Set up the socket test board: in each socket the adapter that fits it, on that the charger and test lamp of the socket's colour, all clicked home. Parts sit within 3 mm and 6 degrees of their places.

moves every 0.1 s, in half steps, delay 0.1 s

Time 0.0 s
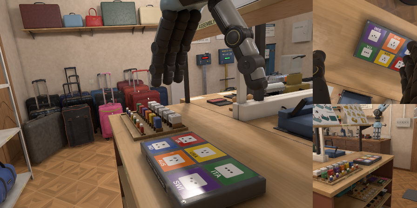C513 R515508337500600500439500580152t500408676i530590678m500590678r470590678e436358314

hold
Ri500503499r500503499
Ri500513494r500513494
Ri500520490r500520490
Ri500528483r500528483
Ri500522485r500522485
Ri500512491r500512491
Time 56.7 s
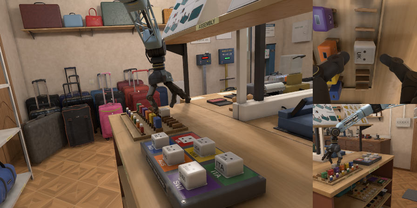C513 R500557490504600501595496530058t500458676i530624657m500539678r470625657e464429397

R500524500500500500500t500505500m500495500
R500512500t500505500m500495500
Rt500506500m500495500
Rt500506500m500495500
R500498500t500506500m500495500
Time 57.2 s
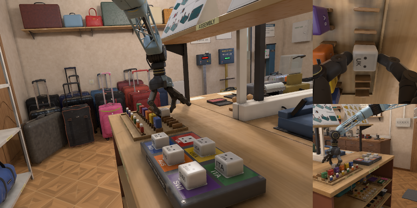C513 R500562490504600501595496530046t500464676i530624657m500533678r470625657e463431398

R500488500t500508498i500499501m500488497r500499501
R501470498t500523492i500495504m500464486r500494505
R501444489t500537483i500493506m500446470r500493506
R505426476t500540481i500492506m500442465r500492506
R512442441t500541480i500492506m500441464r500492506
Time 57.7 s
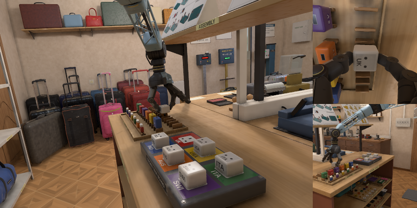C513 R500556490504600501595496530039t500468676i530621660m500531678r470620661e464426396

R517472408t500540481i500492506r500492506
R520494387i500492505m500440464r500492505
R522498384i500492505r500492505
R522498384i500492505r500492505e500490406
R523498386i500492505r500492505e495492406
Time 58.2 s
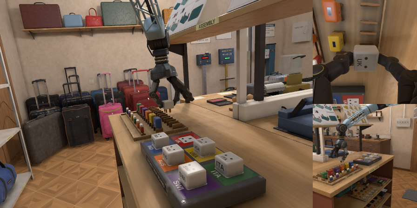C513 R504548467505600501595495530038t500469675i530609669m500531678r470608669e466417375

R521500385i500492504r500492505
R521500385i500491504r500492504
R520498387
R520500387
R523500386i500498502r500497501
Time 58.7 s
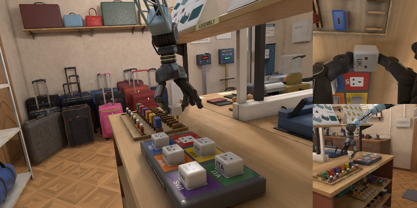C513 R510548437504600501595495530038t500469675i530597675m500531678r470597675e464413352

R522500388e478494420
R519502394e477500426
R516506405
R512514436
R507520468
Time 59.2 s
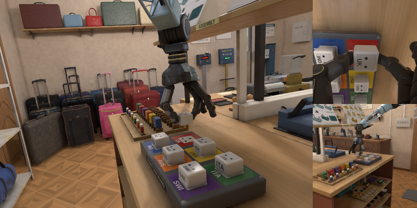C513 R515548407504600501595496530038t500469675i530595677m500531678r470594676e458412330

R502516492
hold
hold
hold
R498504499498498499500
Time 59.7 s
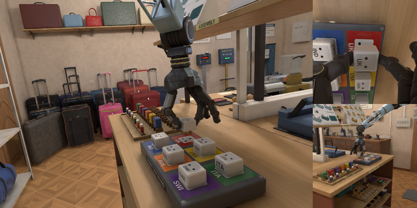C513 R516551405504600501595496530038t500469675i530595677m500531678r470594676e457413330

R496508498499498497500
R497512501
R500516500
R500518500
R500518500
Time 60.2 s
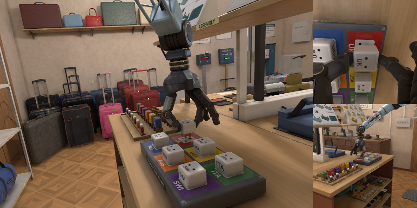C513 R516554405505600501595495531038t500469675i530595677m500531678r470594676e458414331

R500518500
R500518500
R500520500
R500520500
R500522500
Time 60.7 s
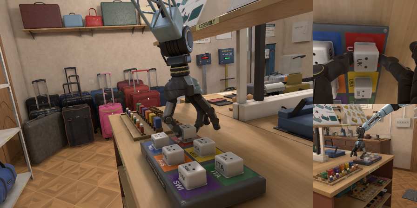C513 R516558405505600501595495531038t500469675i530595677m500531678r470594676e458417332

R500524500
R500526500
R501530498
R501524498m500441465
hold
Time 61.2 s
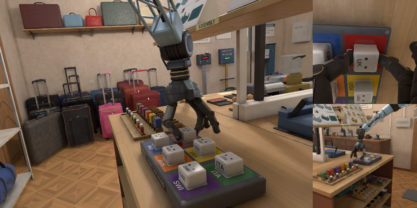C513 R516560405505600501595495531038t500469675i530595677m500531677r470594676e458419333

R500514500
R500504500
R500500500
R500498500
hold
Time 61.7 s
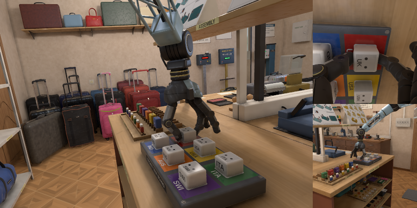C513 R516560405505600501595495531038t500469675i530595677m500531677r470594676e458419332

hold
R500500500t500522493m500466488
Rt500501500m500499500
R500488500t500499500m500500501
R498474504e497484492
R491456522t500500499m500499499e504474497
R479448547t500500499m500500499
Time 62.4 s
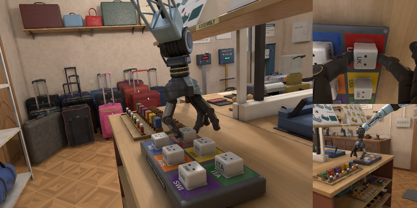C513 R515557406505600501595495531043t500466675i530595677m500533679r470594676e458417332

R466464577500500500500t500496500i500502499m500503499r500502499
R458484598t500493501i500516491m500506500r500515492
R454498607t500493501i500522487r500517491e521500566
R455498607i500522486r500517490
R454498607i500515489m500502500r500515490
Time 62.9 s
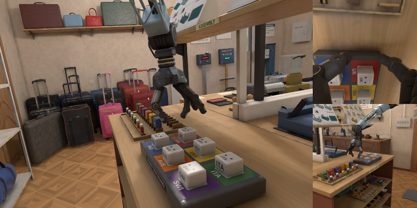C513 R506550428506600501595494531053t500461676i530611668m500537678r470608669e462412342

R454496607t500498500i500509492r500513490
R454498607i500505495r500510492
R454498607i500503497
R454498607501500498500i500502498
R454498607e505524572
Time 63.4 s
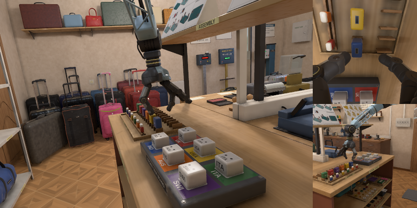C513 R494550456506600501595494531056t500459676i530623658m500539678r470623658e466412363

R454498607r500501499
R454498607i500501500
R455498607
R454498607e493518586
R457500599503500499500
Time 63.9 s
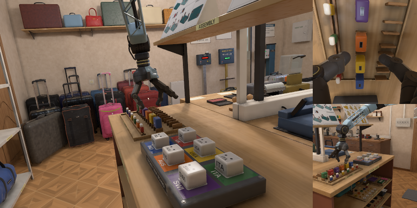C513 R481549486506600501595494531056t500459676i530625656m500539678r470624657e466418389

R462504586
R474510561
R485516535
R496512512
hold
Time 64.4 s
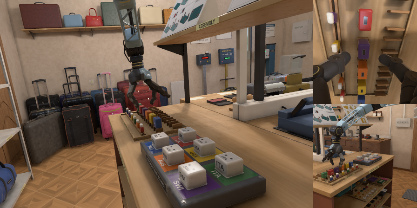C513 R476552500506600501595493530056t500459676i530625657m500539678r470624657e464422402

hold
hold
R500510500t500501500m500499500
R498522499t500505500m500496500
R498534499
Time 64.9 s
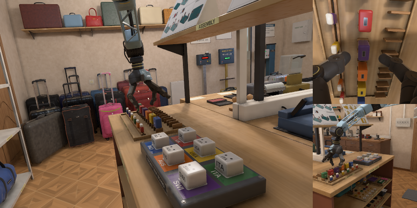C513 R476553500506600502595493530056t500459676i530625657m500538678r470624657e464422402

R500538500500498500500m500496500
R501534498t500505500m500496500
R501524498t500505500m500496500
R500514500m500496500
Rt500505500m500496500
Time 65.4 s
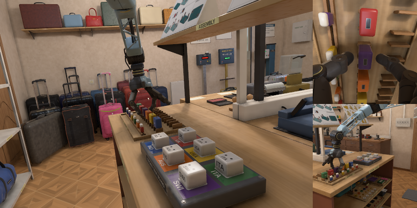C513 R475561500506600502595494531043t500466676i530625657m500532678r470624657e463427403

Rt500505500m500496500
Rm500496500
Rt500504500m500496500
Rt500504500m500496500
Rt500504500m500496500
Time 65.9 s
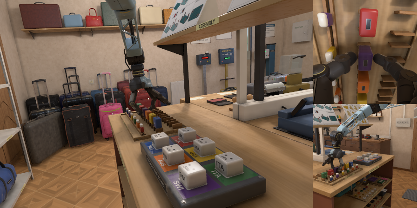C513 R475562500506600502595493531031t500472676i530625657m500526678r470624657e463428404

R500498500t500504500m500496500
R500486500t500504500m500496500
R501470498t500504500m500496500e505484489
R501440494t500506498m500491497r500499501e509462478
R501418485t500521491i500497503m500468485r500495505e512448468
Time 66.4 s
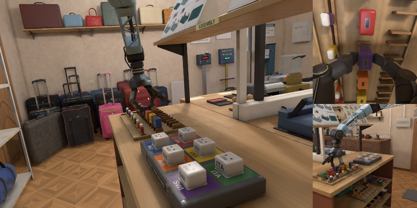C513 R475558500506600502595493531023t500476676i530625657m500523678r470624657e463426403

R512412459t500534482i500493506m500450469r500493506
R516428428t500538478i500491508m500446463r500493506
R524452402t500538479i500492507m500446463r500492506
R526474390i500492506r500492506
R526492385i500492505r500492506e503480399
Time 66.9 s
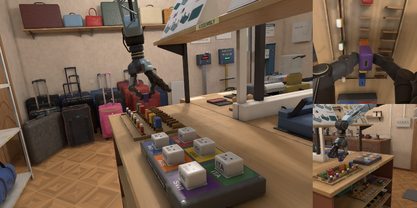C513 R480540481507600502595493531018t500479674i530614666m500521677r470614666e466409382

R526496385i500494504r500492505
R526500385i500493504r500492505
R526500385i500492505r500494504
R525500387r500493504e486484406
R525500387i500494503r500495502e483486409
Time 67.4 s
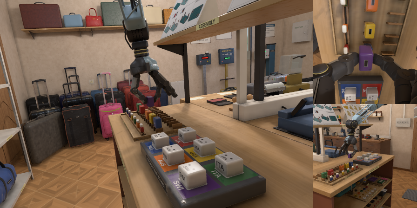C513 R486539451507600502595493531018t500479674i530603673m500521677r470604673e465404356

R526500385i500497501r500498501e479486407
R528498386i500498501r500497501e477480412
R526500385i500497501r500496502e474482418
R525500387497502501500e471486419
R525498387
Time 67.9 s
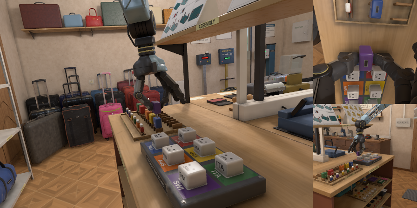C513 R492539424507600502595493531018t500479674i530598675m500521677r470598675e460401338

R525500387t500536480i500497501r500498501
R526500385e464490424
R528498386500500500500
R526500385
R525500387
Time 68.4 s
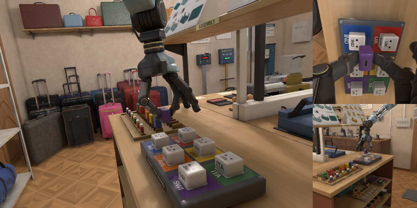C513 R499539395506600502595494531018t500479674i530595676m500520677r470596676e451398317

R527500388e460496437
R528498386e458504437
R526500385
R525500387
R523504395
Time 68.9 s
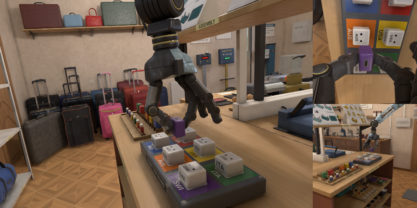C513 R506539362506600502595494531018t500479674i530595676m500520677r470596676e438397298

R521506408
R513514437
R507518468
R503514490
hold
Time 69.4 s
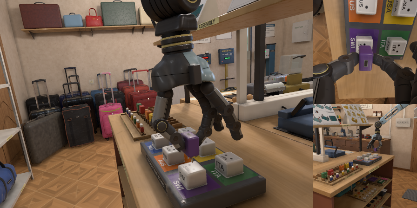C513 R509542348506600502595494531018t500479674i530595676m500520677r470596676e434399293

hold
hold
R501504503
R501508503
R502514501
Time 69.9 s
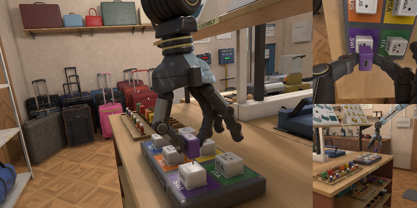C513 R509543348506600501595494531018t500479674i530595676m500520677r470596676e434400294

R500518500
R500520500
R500520500501500498500
R500518500
R499520502e499522497
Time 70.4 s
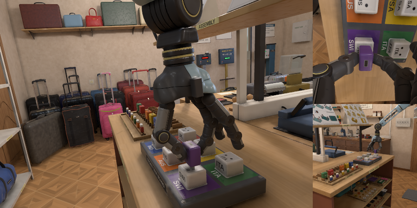C513 R509547348507600502595493531018t500479674i530595676m500521677r470596676e435403294

R499524502e504524502
R500526500
R500532500
R499534502
R500532500
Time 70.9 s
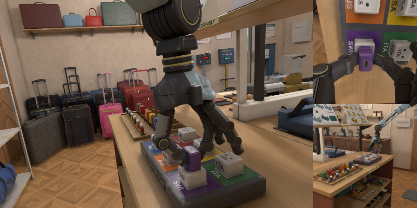C513 R509550348507600502595493531018t500480673i530595676m500521676r470596676e435406294

R502528501
R502518501
R502506501
R500500500
R500498500
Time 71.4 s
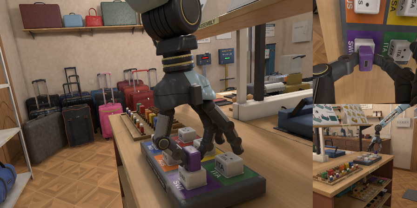C513 R509550348507600502595493531018t500479674i530595676m500521676r470596676e435406294

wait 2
R499500502t500520492m500469486
Rt500501500m500499500
R499488502t500499500m500500501
R500474504m500500499
R496456522t500500499m500499499
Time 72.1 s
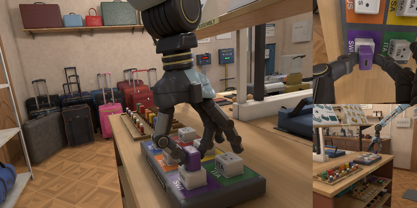C513 R509548348507600502595493531023t500477674i530595676m500523678r470596676e435403294

R489448548t500500499
R483466579t500496500i500502499m500504500r500502499e522476529
R479492601t500490501i500515492m500509501r500515492e533496541
R475506613t500489502i500517491m500510501r500517490e541506552
R476506615i500517490r500516490e543506557
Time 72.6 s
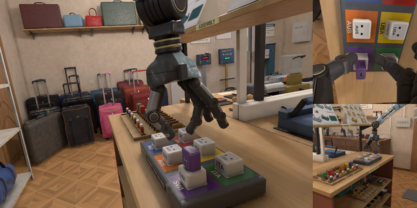C513 R505541369507600502595493531036t500470675i530606671m500529677r470607670e441398302

R474508615t500495501i500515489r500513490
R474508615i500513490r500512490
R475508613t500498500i500510492r500510492
R475506613e539516566
R474506615e535522564
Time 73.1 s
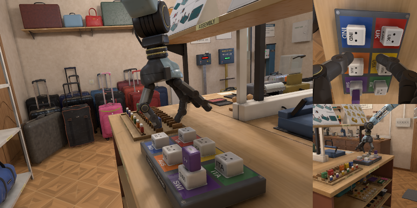C513 R499543398507600502595493530045t500465676i530623658m500533678r470624657e452400319

R475506613
R475508613
R475506613
R474508615e530526580
R474508615
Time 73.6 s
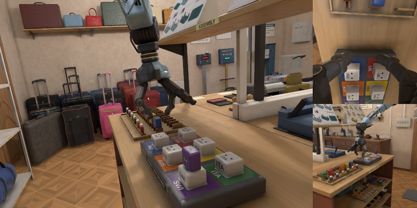C513 R493545425507600502595493531045t500464676i530624657m500533678r470625657e459404335

R475508613
R475508613
R474506615e517528587
R475506613
R473506612
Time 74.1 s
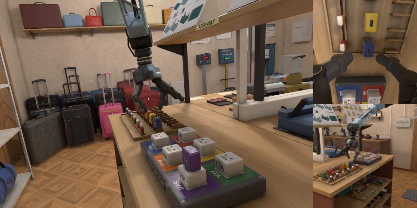C513 R487547455506600502595493531045t500464676i530624657m500533678r470625657e465410358

R475504613
R476508606500500500500e501526588
R480512593
R485518562
R492518534
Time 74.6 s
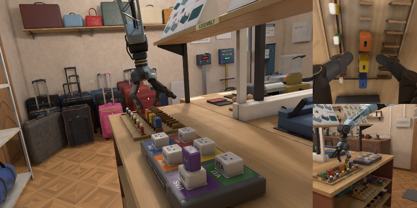C513 R481550481506600501595494530045t500464676i530624657m500533678r470625657e466417382

R496512512
hold
hold
R501500498
hold
hold
